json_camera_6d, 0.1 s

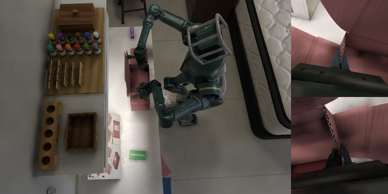R -24 -222 1670, 9 35 93, -5 -93 35, 19. L -71 -13 1591, -65 30 70, -6 -93 35, 3. Base. Camera 1514, 1 -35 -93
{"right": {"position": [-0.024, -0.222, 1.670], "rotation": [-0.995, 0.081, 0.060, -0.055, -0.934, 0.353], "gripper": 0.019}, "left": {"position": [-0.071, -0.013, 1.591], "rotation": [-0.758, -0.187, -0.625, -0.060, -0.934, 0.352], "gripper": 0.003}, "base": [0.000, 0.000, 0.000]}

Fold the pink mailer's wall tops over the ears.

{"right": {"position": [-0.027, -0.235, 1.639], "rotation": [-0.995, 0.080, 0.057, -0.054, -0.933, 0.356], "gripper": 0.019}, "left": {"position": [-0.072, -0.011, 1.595], "rotation": [-0.745, -0.193, -0.639, -0.061, -0.934, 0.353], "gripper": 0.004}, "base": [0.000, 0.000, 0.000]}
